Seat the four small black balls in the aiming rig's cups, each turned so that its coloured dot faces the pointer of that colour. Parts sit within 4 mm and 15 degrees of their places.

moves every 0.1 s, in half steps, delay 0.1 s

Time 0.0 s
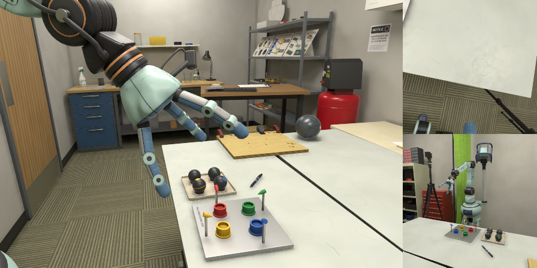C517 R498539342562579499500499400142t500418647i571541647m429541647e379455347

hold
B504503500
B513510500
B525518500
B534524500
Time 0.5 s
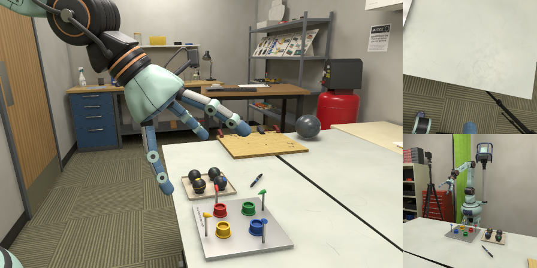C517 R502538347562578500500500400142t500418647i571541647m429541647e383455352

B537526500
B533524500
B525518500
B513510500
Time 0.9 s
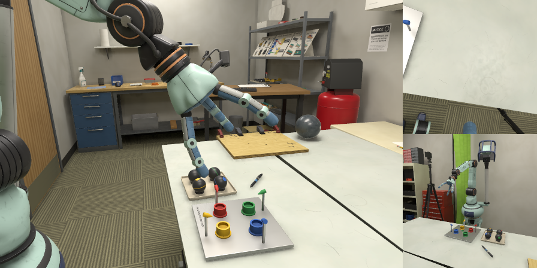C517 R515539361562579499500499400142t500418647i571541647m429541647e395455365

hold
hold
hold
hold
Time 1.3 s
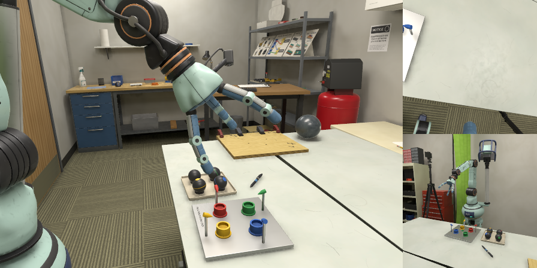C517 R514538361562579500500499400142t500418647i571541647m429541647e395455366

hold
hold
hold
R500498500
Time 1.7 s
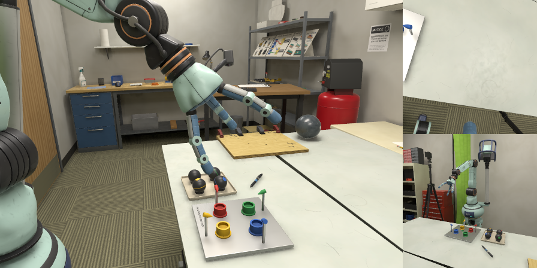C517 R515539361562579499500499400142t500418647i571541647m429541647e395455366

R502488500e500490500
R502472500e500472500
R502456500e498458500
R502448500500500500500e496456499
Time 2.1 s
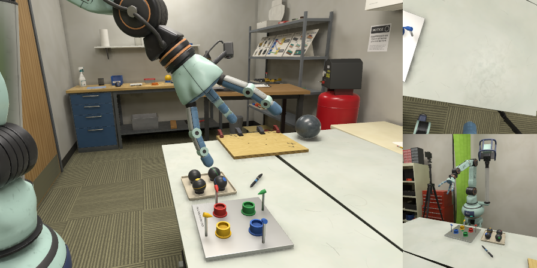C517 R515532361562578499500499400142t500418647i571541647m429541647e395450366

R502446500e496456499
R500456500e500456500
R500462500e502454498
R502468500e504454499
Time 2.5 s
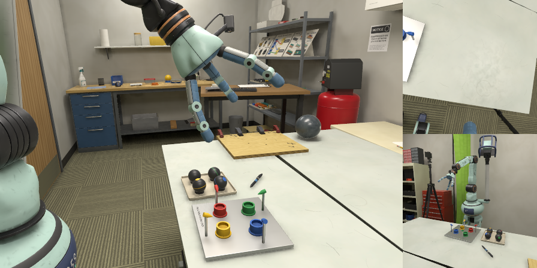C517 R515521361562578500500499400142t500418647i571541647m429541647e395441366

R500478500e508456499
R498496500e506474499
hold
R494504499
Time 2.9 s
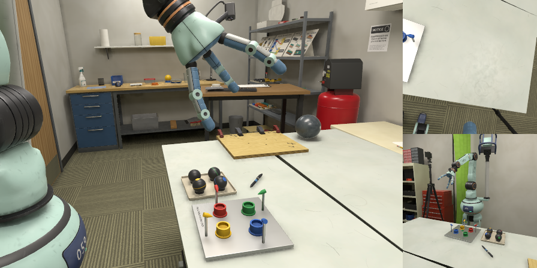C517 R516520361562579499500499400142t500418647i571541647m429541647e396434365

hold
hold
R506500501
R507502505500498500500
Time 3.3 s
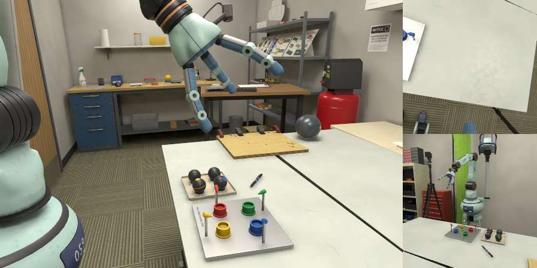C517 R515519361562578500500499400142t500418647i571541647m429541647e396435365

R513508520500494500500
R524516542500488498500
R538526567499480496500
R548538593499474494500
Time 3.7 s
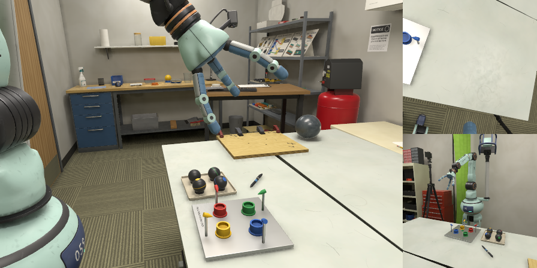C517 R520523370563578505509499400142t500418647i571541647m429541647e403435364

R550550617499468494500
R545560639499464494500
R535570662499462492500
R520578681498460489500
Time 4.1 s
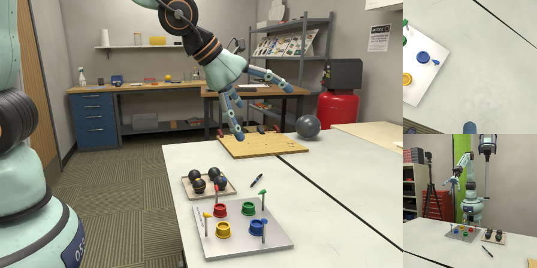C517 R530536399563575519534496406142t500418647i571541647m429541647e423437368

R501586695496458487500
R480594703494458485500
R455596704494458485500
R433598692494460485500
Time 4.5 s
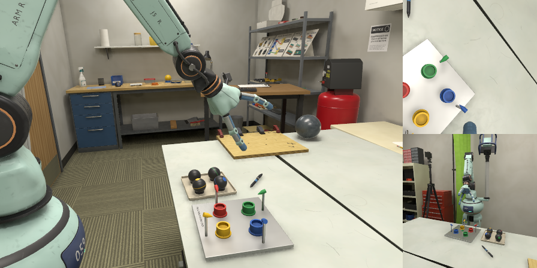C517 R528557441561571535560487421142t500418647i571541647m429541647e442447386

R417598675494460485500
R407596653492464485500
R402588630492466485500
R404578604494470485500
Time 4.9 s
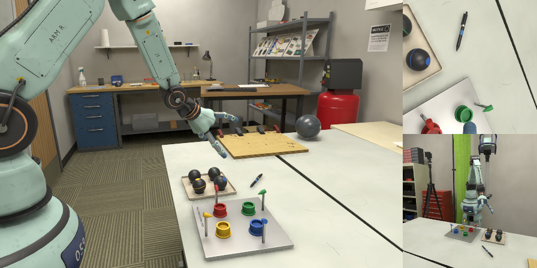C517 R506580478558567547578473443142t500418647i571541647m429541647e447461410

R414568582494476487500
R427556561496480489500
R445540542497484491500
R466522523
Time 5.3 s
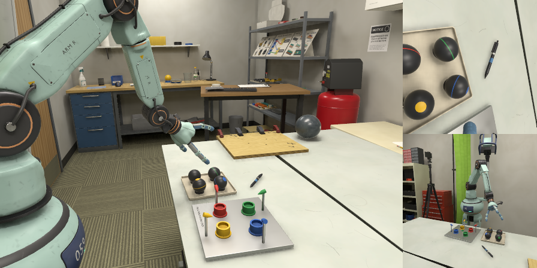C517 R493591490556564552582465454142t500418647i571541647m429541647e444470424

R487508508500496498500
hold
hold
hold
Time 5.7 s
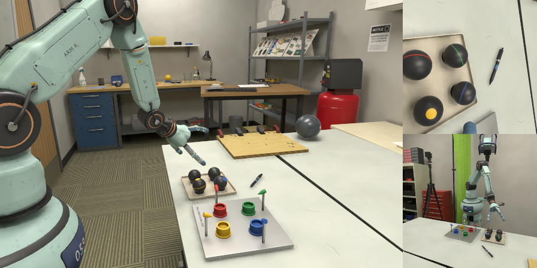C517 R491592491556564553582465455142t500418647i571541647m429541647e443471426

R502502500500502500500t500503500i497498500m503498500
R502504502498504500500t500512500i490494500m510494500
R503510505498506500500i490494500m510494500
R505514507498508500500t500510500i491495500m509495500
R507518507498510500500t500507500i491495500m509495500
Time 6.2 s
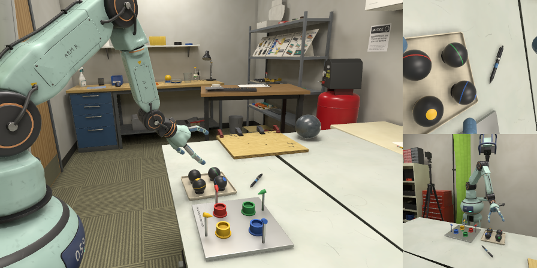C517 R492593492558564550581464453125t500429647i561535647m439535647e443473428

R509520509498510498500t500506500i491495500m509495500
R509520509498510498500t500505500i491495500m509495500
R509520507498510500500t500506500i491495500m509495500
R509518507498510500500t500507500i491495500m510495500
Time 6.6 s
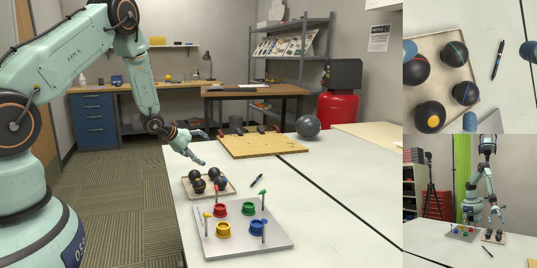C517 R494597494562564545576463447105t500437647i551530647m449530647e443478431

R509520509498510500500t500508500i491495500m510495500
R509520509498510498500t500508500i496498500m504498500
R509522509498512498500t500508500i496498500m504497500
R511520510498512500500t500508500i497498500
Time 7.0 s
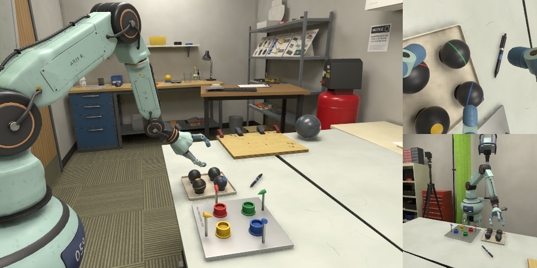C517 R496602495566564539572461442086t500446647i543525647m458525647e442483435

R511522510498510500500t500499499i495497499m505497499
R511522508498510500500t500511498i481489496m519489496
R511522508498510500500t500504499i495497499m505497499
R511522510498508500500t500515499i488493498m511494498
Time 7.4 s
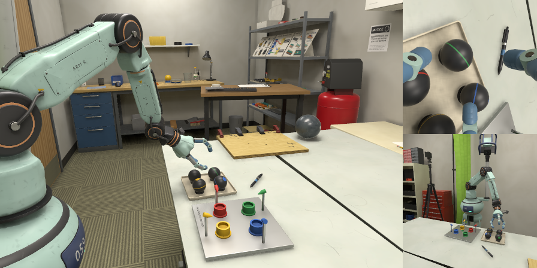C517 R499607497569565532567460437064t500454646i532519645m468519645e442489439

R511520508t500498501i510506502m490506502
R507514505500502500500
R506508503
hold
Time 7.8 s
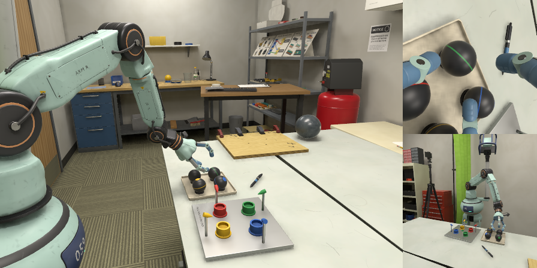C517 R501610498570565529564460435071t500455647i537522647m463522647e443493440

hold
hold
R515522506t500505500i496497500m504497500
R529544511500500498500
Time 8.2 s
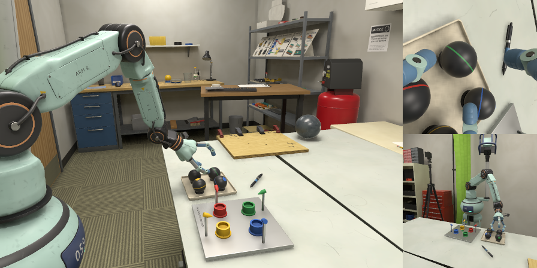C517 R502611499570565529564460435076t500454647i540523647m460523647e444495441

R534552514t500505500i496497500m505497500
R530546513t500505500i495497500m505497500
R521534509t500505500i495497500m505497500
R513520506t500505500i495497500m505497500
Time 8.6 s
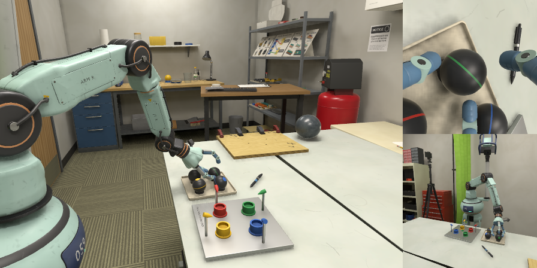C517 R508622501571565529564459435063t500461647i535520647m466519647e447506442

R508510503t500505500i495497500m505497500
R502506500t500502500i495497500m505497500
Rt500500499i495497500m505497500
Rt500499500i495497500m505497500
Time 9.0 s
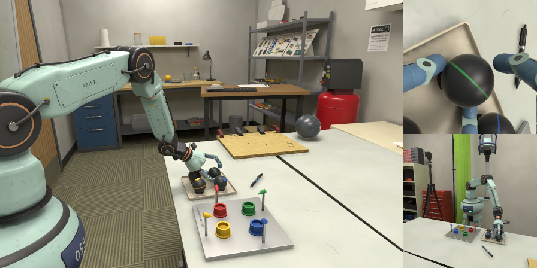C517 R510624502571564529564459435052t500464647i529516647m471516647e448508443

Ri495497500m501500500
Rt500504499i496498498m505497498
R500500502t500508498i491496496m509495496
Rt500511497i488494495m513493495
